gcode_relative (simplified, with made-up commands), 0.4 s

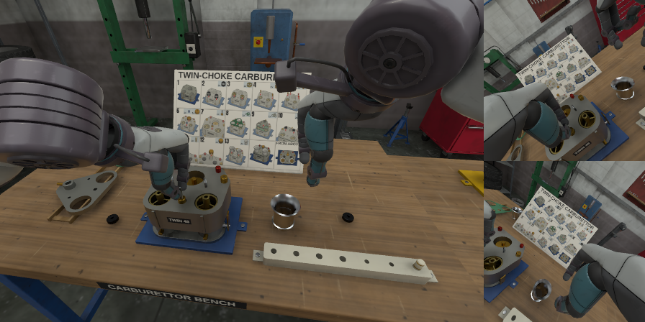R 718 -210 1044, 0 0 -100, 99 15 0, 23, tips 21 28 153, 22 88 155, 8 54 93. L 685 34 986, 11 1 -99, -99 8 -11, 0, tips 21 -47 153, 25 -69 155, 8 -56 78. Camera 385 -147 1284, 80 14 -59, 16 -99 -1

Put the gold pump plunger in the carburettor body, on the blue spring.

T1 G91 G1 X0.0 Y0.0 Z0.0 A0.0 B0.0 C0.0 S23.6
T2 G91 G1 X1.0 Y0.8 Z-1.9 A-1.0 B1.9 C0.0 S0.0
T2 M100 (thumb) -1.9 11.8 3.5
T2 M100 (index) -1.9 -12.3 3.8
